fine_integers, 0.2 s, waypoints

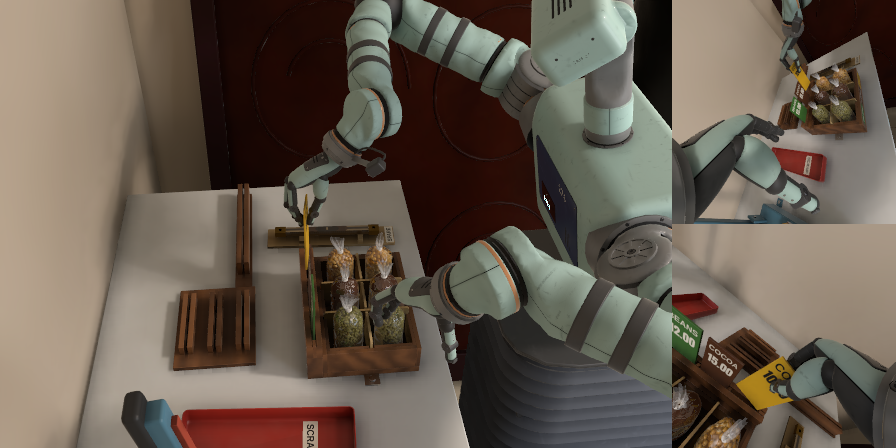R 512 -55 172, 6 16 -99, 100 -1 5, 0, tips 13 34 105, 18 46 105, 3 44 106. L 396 267 250, 1 0 -100, -71 71 -1, 81, tips 13 10 103, 18 -89 104, 3 -89 106. Base. Camera 545 837 923, -7 -76 -65, -100 9 0
51218,-5473,17198,-21727,-21549,-2321,0,1289,3419,10485,1775,4562,10510,296,4408,10569,39606,26741,25040,-12040,28972,-76,8060,1300,1017,10325,1798,-8899,10428,346,-8907,10570,0,0,0

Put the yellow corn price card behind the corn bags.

51212,-5469,17203,-21716,-21549,-2319,0,1361,4679,9979,1760,3949,10284,373,3752,10270,39584,26755,25045,-12035,28964,-57,8060,1320,1026,10360,1802,-8903,10455,350,-8927,10568,8,-12,-2
